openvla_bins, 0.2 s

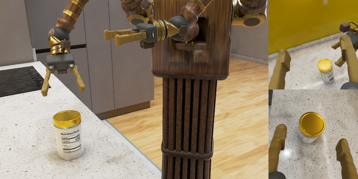R -220 0 845, 20 86 -46, -97 11 -22, 100. L -60 -149 775, -93 20 -31, -36 -30 88, 100. Camera 467, -3 -94 -34

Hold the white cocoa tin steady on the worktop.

128 130 127 129 128 128 255 126 128 128 128 128 128 255
